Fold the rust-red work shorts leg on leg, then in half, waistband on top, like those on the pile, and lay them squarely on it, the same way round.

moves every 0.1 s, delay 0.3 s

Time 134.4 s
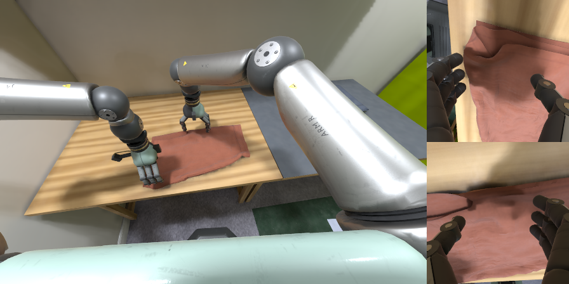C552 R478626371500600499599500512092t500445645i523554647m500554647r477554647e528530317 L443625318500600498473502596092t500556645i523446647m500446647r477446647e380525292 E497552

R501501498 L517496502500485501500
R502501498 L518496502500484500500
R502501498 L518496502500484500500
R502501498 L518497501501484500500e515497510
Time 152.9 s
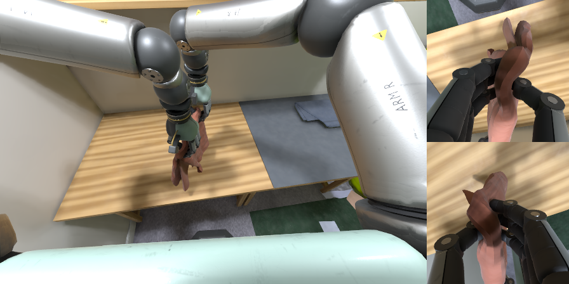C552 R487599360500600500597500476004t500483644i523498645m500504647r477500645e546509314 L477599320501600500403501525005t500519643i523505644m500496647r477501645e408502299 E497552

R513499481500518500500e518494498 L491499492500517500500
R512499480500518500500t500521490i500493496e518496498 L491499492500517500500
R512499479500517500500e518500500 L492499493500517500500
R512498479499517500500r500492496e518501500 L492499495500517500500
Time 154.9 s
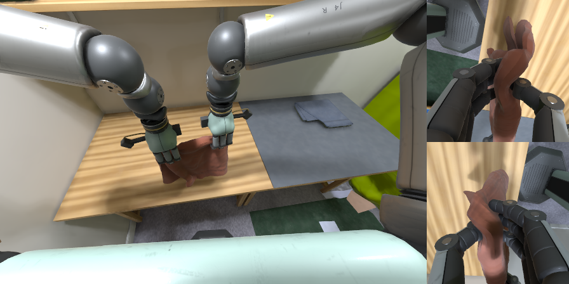C552 R504598325500600500527500404003t500484644i523498644m500505648r477499645e574505310 L464599313500600500472500596005t500518643i523506644m500496647r477501644e397499291 E497552

Re500496498
R501499498500501500500
hold
hold
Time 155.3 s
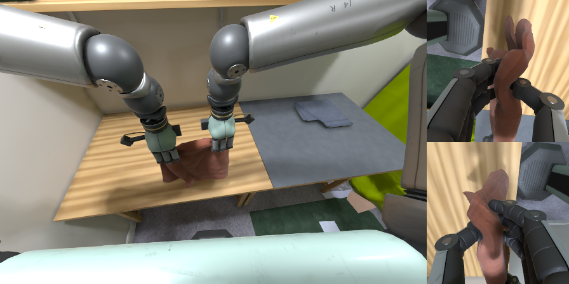C552 R504598322500600500521500402003t500484644i523498644m500505648r477499645e574502309 L464598314500600500479500598005t500518643i523506644m500496647r477501644e397499291 E497552

hold
hold
hold
hold
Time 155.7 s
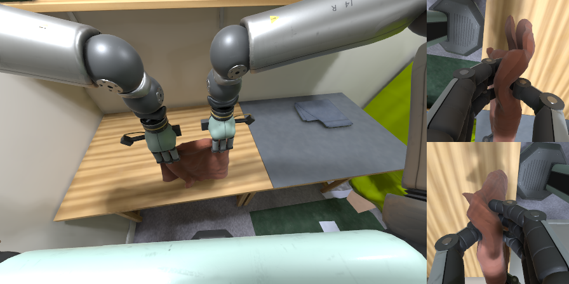C552 R504599322500600500521500402003t500484644i523498644m500505648r477499645e574503309 L464599314500600500479500598005t500518643i523506644m500496647r477501644e397499291 E497552

hold
hold
hold
hold
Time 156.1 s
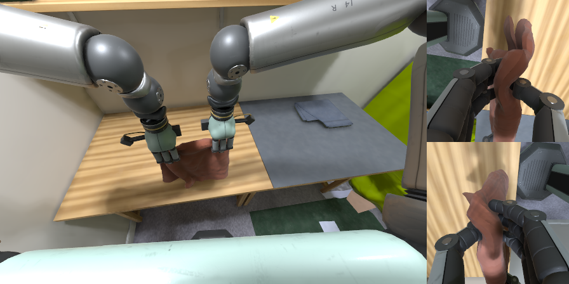C552 R504599322500600500521500402003t500484644i523498644m500505648r477499645e574503309 L464599314500600500479500598005t500518643i523506644m500496647r477501644e397499291 E497552

hold
hold
hold
B501497500
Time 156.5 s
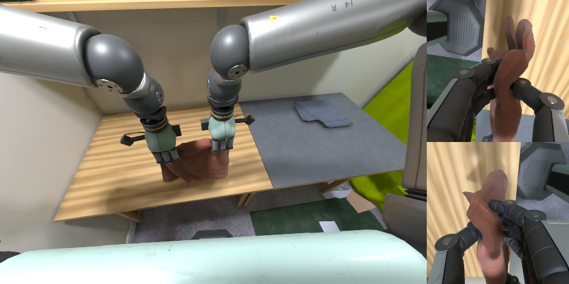C552 R504599322500600500521500402003t500484644i523498644m500505648r477499645e574503309 L464599314500600500479500598005t500518643i523506644m500496647r477501644e397499291 E497552

B502491499
B503484499
B504477498
B505470497
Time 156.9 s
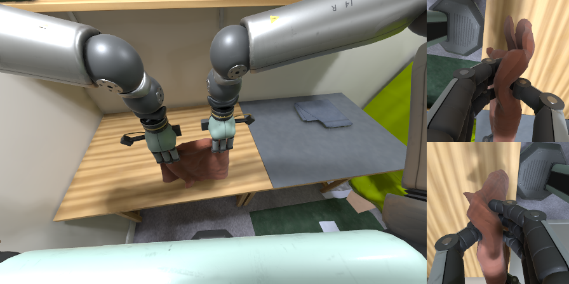C552 R505599322501600500521500402003t500484644i523498644m500505648r477499645e575503309 L464599314501600500479500598005t500518643i523506644m500496647r477501644e399499291 E497552

B507464497
B508459497
B509454496
B509449495
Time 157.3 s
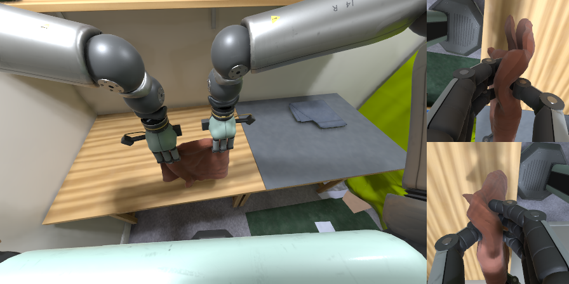C552 R505599322500600500521500402003t500484644i523498644m500505648r477499645e575503309 L465599314500600500479500598005t500518643i523506644m500496647r477501644e398499291 E497552

B510445495
B511440495
B512437494
B513434494
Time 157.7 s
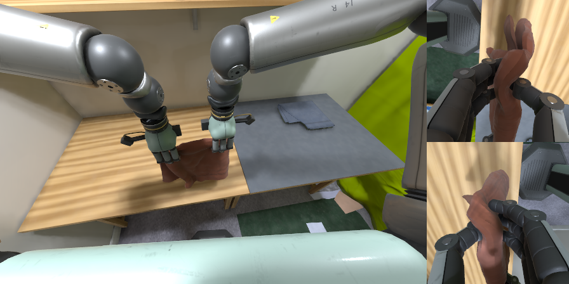C552 R505599322501600500521500402003t500484644i523498644m500505648r477499645e575503309 L464599314501600500479500598005t500518643i523506644m500496647r477501644e398499291 E497552

B513432494
R501500501 B513428493
B513428494
B514428494
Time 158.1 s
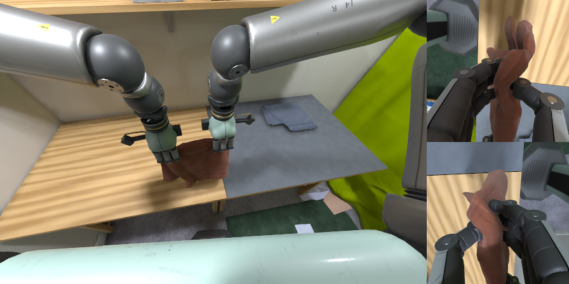C552 R506598324501600500521500402003t500484644i523498644m500505648r477499645e578503311 L466598315501600500479500598005t500518643i523506644m500496647r477501644e402500294 E497552

B513429494
B513430494
L496500496 B512432494
B512434494
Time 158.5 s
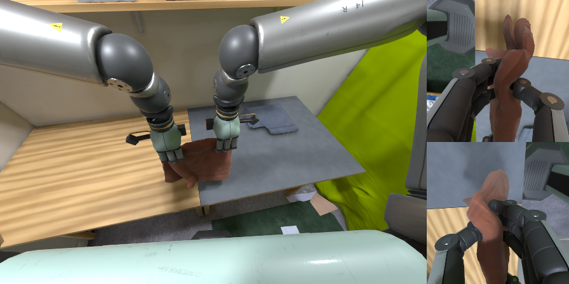C552 R508599322500600499521500402003t500484644i523498644m500505648r477499645e581503307 L468599313500600499479501598005t500518643i523506644m500496647r477501644e404499292 E497552

B512437495
B512439495
B511442494
B510443493
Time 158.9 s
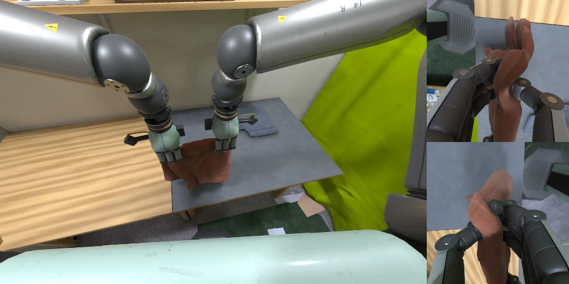C552 R508599322500600500521500402003t500484644i523498644m500505648r477499645e581503308 L468599314500600500479501598005t500518643i523506644m500496647r477501644e404499292 E497552

R496503503500500500500 Lm500514494 B509450496
B509457498
R494499496 B508463497
B506469497
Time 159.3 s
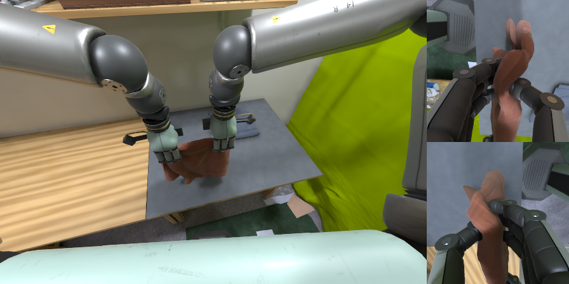C552 R504599323499600500521500402003t500484644i523498644m500505648r477499645e573504309 L464599314500600499479500598005t500518643i523506644m500496647r477501644e396500291 E497552

B504475498
B503482498
B502488499
B501494499
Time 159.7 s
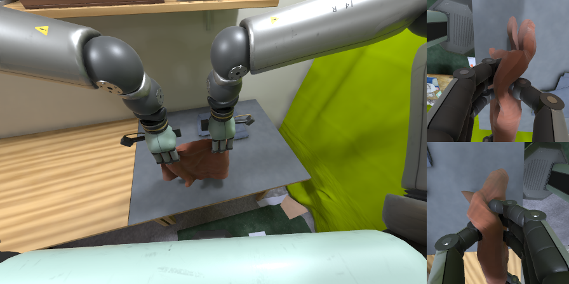C552 R504599322500600500521500402003t500484644i523498644m500505648r477499645e573504309 L464599313500600500479500598004t500518643i523506644m500496647r477501644e396500291 E497552

hold
hold
hold
hold
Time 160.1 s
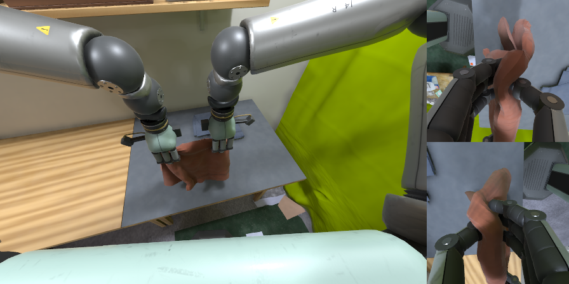C552 R504599322500600500521500402003t500484644i523498644m500505648r477499645e574504309 L464599313500600500479500598004t500518643i523506644m500496647r477501644e397500291 E497552

hold
hold
hold
hold
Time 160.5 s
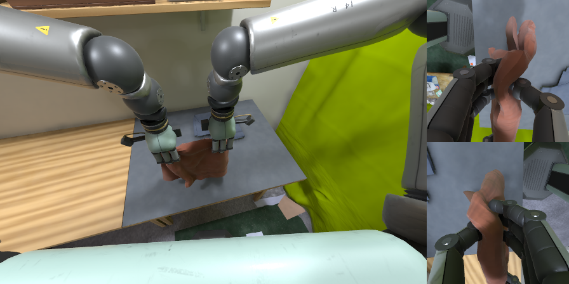C552 R504599322500600500521500402003t500484644i523498644m500505648r477499645e574504309 L464599313500600500479500598004t500518643i523506644m500496647r477501644e397500291 E497552

hold
hold
hold
hold
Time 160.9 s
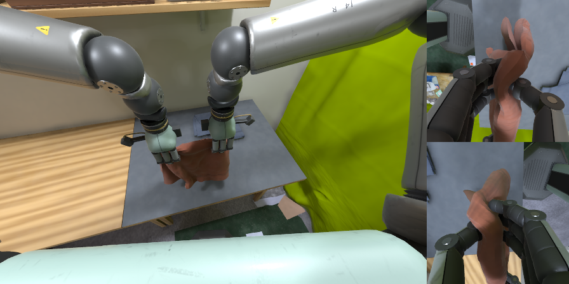C552 R504599322500600500521500402003t500484644i523498644m500505648r477499645e575504309 L464599313500600500479500598004t500518643i523506644m500496647r477501644e397500291 E497552

hold
hold
hold
hold
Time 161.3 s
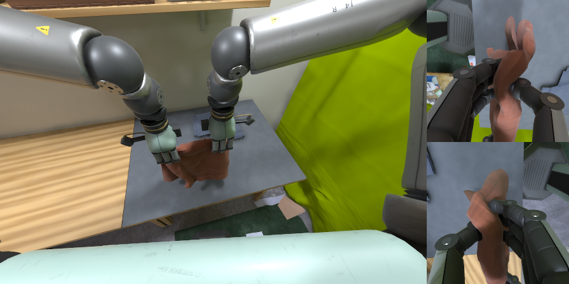C552 R504599322500600500521500402003t500484644i523498644m500505648r477499645e574504309 L464599313500600500479500598004t500518643i523506644m500496647r477501644e397500291 E497552

hold
hold
hold
hold
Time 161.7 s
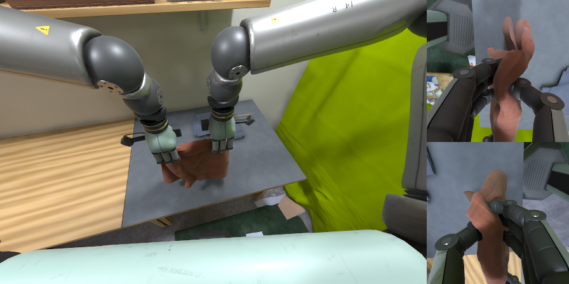C552 R504599322500600500521500402003t500484644i523498644m500505648r477499645e574504309 L464599313500600500479500598004t500518643i523506644m500496647r477501644e397500291 E497552

hold
hold
hold
hold
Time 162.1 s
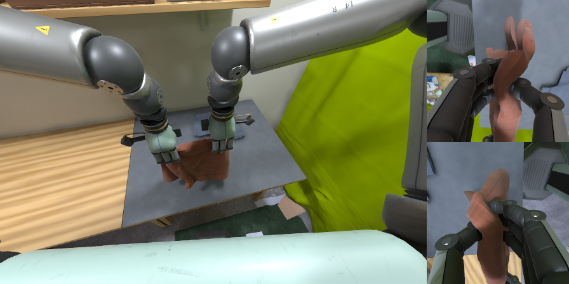C552 R504599322500600500521500402003t500484644i523498644m500505648r477499645e574504309 L464599313500600500479500598004t500518643i523506644m500496647r477501644e397500291 E497552

hold
hold
hold
hold
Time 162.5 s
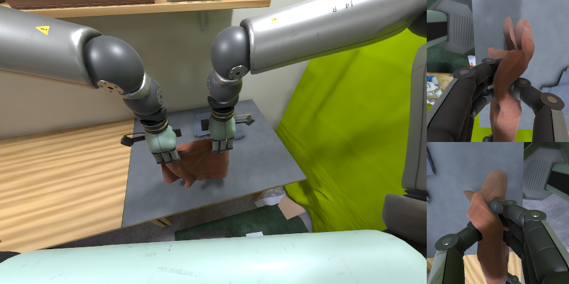C552 R504599322500600500521500402003t500484644i523498644m500505648r477499645e574504309 L464599313500600500479500598004t500518643i523506644m500496647r477501644e397500291 E497552

hold
R504500499501500500500 L504500499501500500500
R507501500502500501500 L507501500502500501500
R511501501503500501500 L511501501503500501500
